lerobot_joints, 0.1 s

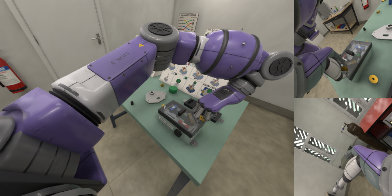R joints 51 118 30 134 -120 74 -5, 454 -298 495, 96 27 5, 28 -95 -11, 96, tips 15 -12 123, 21 106 124, 4 106 125, -13 107 122. L joints 139 19 -109 75 124 -114 -154, 490 122 88, 0 0 -100, 88 -47 0, 15, tips 20 -32 124, 25 -63 125, 5 -61 124, -11 -43 56. Torso joints 332. Base. Head 49 37. Camera 169 66 375, 52 60 -61, 76 -65 0
{"right_j1.pos": 51.0, "right_j2.pos": 117.8, "right_j3.pos": 30.4, "right_j4.pos": 133.8, "right_j5.pos": -120.4, "right_j6.pos": 74.4, "right_j7.pos": -5.4, "right_grip.pos": 100, "right_thumb_x.pos": 15.0, "right_thumb_y.pos": -12.0, "right_thumb_z.pos": 123.1, "right_index_x.pos": 21.1, "right_index_y.pos": 105.6, "right_index_z.pos": 124.2, "right_middle_x.pos": 4.0, "right_middle_y.pos": 106.3, "right_middle_z.pos": 125.3, "right_ring_x.pos": -12.5, "right_ring_y.pos": 106.7, "right_ring_z.pos": 121.6, "left_j1.pos": 138.9, "left_j2.pos": 19.2, "left_j3.pos": -109.2, "left_j4.pos": 75.4, "left_j5.pos": 124.0, "left_j6.pos": -114.4, "left_j7.pos": -153.5, "left_grip.pos": 15, "left_thumb_x.pos": 19.8, "left_thumb_y.pos": -32.3, "left_thumb_z.pos": 124.2, "left_index_x.pos": 25.3, "left_index_y.pos": -62.8, "left_index_z.pos": 125.2, "left_middle_x.pos": 4.5, "left_middle_y.pos": -60.7, "left_middle_z.pos": 124.4, "left_ring_x.pos": -10.7, "left_ring_y.pos": -42.9, "left_ring_z.pos": 55.8, "t1.pos": 331.8, "forward.pos": 0.0, "left.pos": 0.0, "turn_left.pos": 0.0, "pan.pos": 49.5, "tilt.pos": 37.5}

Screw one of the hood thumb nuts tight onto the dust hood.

{"right_j1.pos": 51.2, "right_j2.pos": 117.7, "right_j3.pos": 30.4, "right_j4.pos": 133.9, "right_j5.pos": -120.3, "right_j6.pos": 74.4, "right_j7.pos": -5.5, "right_grip.pos": 100, "right_thumb_x.pos": 14.9, "right_thumb_y.pos": -12.0, "right_thumb_z.pos": 123.1, "right_index_x.pos": 21.1, "right_index_y.pos": 105.6, "right_index_z.pos": 124.3, "right_middle_x.pos": 3.9, "right_middle_y.pos": 106.3, "right_middle_z.pos": 125.3, "right_ring_x.pos": -12.6, "right_ring_y.pos": 106.7, "right_ring_z.pos": 121.6, "left_j1.pos": 139.0, "left_j2.pos": 19.3, "left_j3.pos": -109.2, "left_j4.pos": 76.1, "left_j5.pos": 124.0, "left_j6.pos": -114.3, "left_j7.pos": -153.6, "left_grip.pos": 0, "left_thumb_x.pos": 15.8, "left_thumb_y.pos": -42.3, "left_thumb_z.pos": 121.2, "left_index_x.pos": 24.3, "left_index_y.pos": -57.8, "left_index_z.pos": 124.2, "left_middle_x.pos": 5.5, "left_middle_y.pos": -56.7, "left_middle_z.pos": 123.4, "left_ring_x.pos": -10.8, "left_ring_y.pos": -43.0, "left_ring_z.pos": 55.8, "t1.pos": 331.8, "forward.pos": -0.1, "left.pos": 0.2, "turn_left.pos": 0.0, "pan.pos": 49.4, "tilt.pos": 37.5}
